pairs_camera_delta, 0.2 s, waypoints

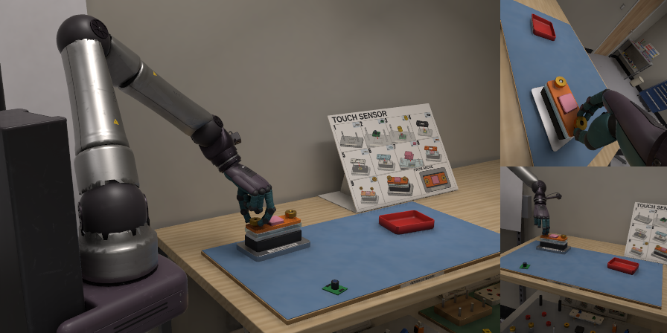R 12 122 1346, 1 97 26, 92 9 -37, 20, tips 16 29 124, 24 64 125, 6 64 125, -10 40 61, -21 40 55. Base. Camera 571, -1 -96 -26

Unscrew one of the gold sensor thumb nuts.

position x=+0 y=+1 z=-2 rotation rx=-0.2 ry=-31.7 rz=-9.0 grip=-15 thumb thumb_x=+1 thumb_y=+19 thumb_z=-6 index index_x=-1 index_y=-7 index_z=-2 middle middle_x=-1 middle_y=-8 middle_z=-3 ring ring_x=+0 ring_y=+1 ring_z=-2 little little_x=+0 little_y=+0 little_z=-2 | base forward=+0 left=+0 turn_left=+0.0
